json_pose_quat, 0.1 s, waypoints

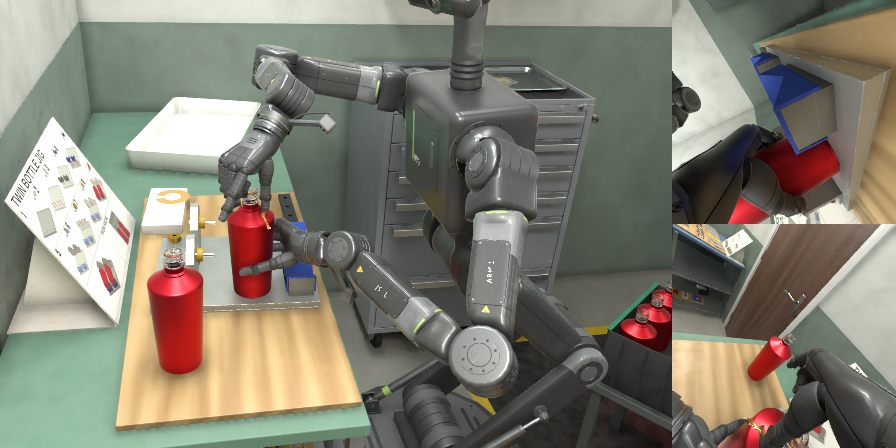R 459 127 228, 15 14 -98, 70 68 20, 71, tips 14 -11 123, 15 106 124, 6 44 74, -10 40 66, -22 39 59. L 452 75 97, 95 -13 -30, 14 99 3, 69, tips 16 -4 125, 21 -90 128, 5 -86 126, -13 -90 121, -27 -102 103. Base. Camera 554 1194 762, -21 -86 -46, -98 21 5
{"right": {"position": [0.459, 0.127, 0.228], "rotation": [0.041, 0.389, 0.916, 0.093], "gripper": 0.071, "thumb": [0.014, -0.011, 0.123], "index": [0.015, 0.106, 0.124], "middle": [0.006, 0.044, 0.074], "ring": [-0.010, 0.040, 0.066], "little": [-0.022, 0.039, 0.059]}, "left": {"position": [0.452, 0.075, 0.097], "rotation": [0.591, 0.066, 0.803, -0.030], "gripper": 0.069, "thumb": [0.016, -0.004, 0.125], "index": [0.021, -0.090, 0.128], "middle": [0.005, -0.086, 0.126], "ring": [-0.013, -0.090, 0.121], "little": [-0.027, -0.102, 0.103]}, "base": [0.000, 0.000, 0.000]}

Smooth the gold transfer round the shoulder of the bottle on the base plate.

{"right": {"position": [0.461, 0.128, 0.220], "rotation": [0.042, 0.389, 0.916, 0.094], "thumb": [0.015, -0.012, 0.123], "index": [0.016, 0.106, 0.123]}, "left": {"position": [0.452, 0.074, 0.098], "rotation": [0.587, 0.067, 0.806, -0.029], "gripper": 0.056, "thumb": [0.015, -0.054, 0.116], "index": [0.020, -0.065, 0.128], "middle": [0.005, -0.064, 0.120], "little": [-0.026, -0.099, 0.105]}}
